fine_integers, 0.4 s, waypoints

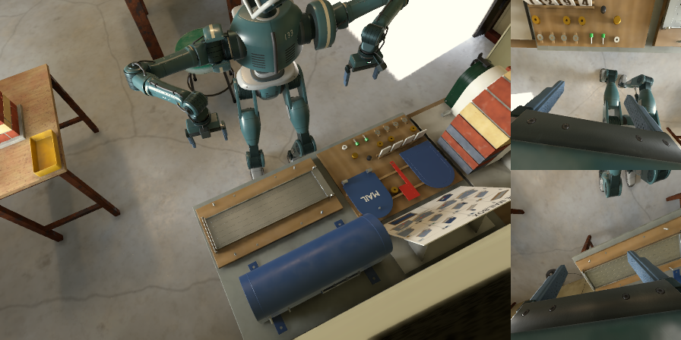R 398 -319 1062, 0 0 -100, 0 100 0, 110. L 272 314 1055, 0 0 -100, 0 -100 0, 110. Base. Camera 1098 -216 2023, -48 3 -87, 22 97 -9
39844,-31937,106173,18,31409,27,11000,27199,31400,105549,-31399,-1,-24,11000,0,0,0

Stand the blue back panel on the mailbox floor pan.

39917,-31847,106171,20,31423,-5,11000,27278,31490,105478,-31415,1,-6,11000,3572,4501,449
